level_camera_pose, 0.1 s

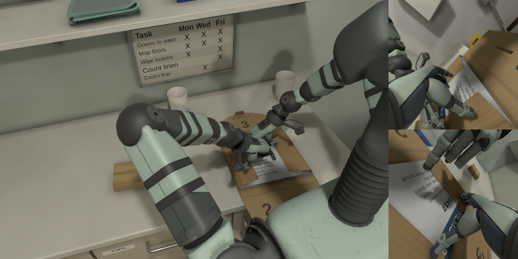R 182 726 680, -1 100 1, -97 0 -22, 81, tips 13 -23 93, 17 110 90, 5 111 89, -11 111 88. L 165 680 572, 14 99 5, -94 15 -31, 59, tips 14 10 103, 13 -87 105, 5 -36 62, -8 -34 56. Base. Camera 737, -4 67 74, 100 7 0
R546682420499600501403500478081t500500500i500500500m500500500r500500500 L541670393514599505406515469059t500500500i500500500m500500500r500500500 B500500500

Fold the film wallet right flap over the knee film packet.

R546683420501600500402501478081t511493491i500499500m498500503 L538668387527596510410529469059t499501500i499498500
